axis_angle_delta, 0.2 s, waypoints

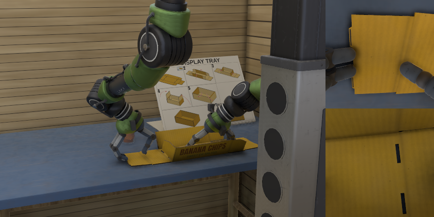R 443 -37 791, 54 -3 -84, -2 -100 3, 126, tips 0 -89 137, 12 82 142, -12 88 138. L 438 236 791, 0 -13 -99, -1 -99 13, 51, tips 0 32 129, 12 -36 132, -12 -36 132. Base. Camera -761 614 1263, 90 -36 -24, -37 -93 -1

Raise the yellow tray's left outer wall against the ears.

right position: -0.5 -0.3 -1.7; rotation: -0.94 0.30 0.13 2.5; thumb: 0.0 0.4 0.2; index: 0.0 0.0 0.0; middle: 0.0 -0.6 0.4
left position: 0.0 -0.7 1.5; rotation: -0.95 0.27 -0.12 0.5; gripper: 3.5; thumb: 0.0 0.0 0.0; index: 0.0 1.0 -0.3; middle: 0.0 1.0 -0.3
base: 0.0 0.0 0.0
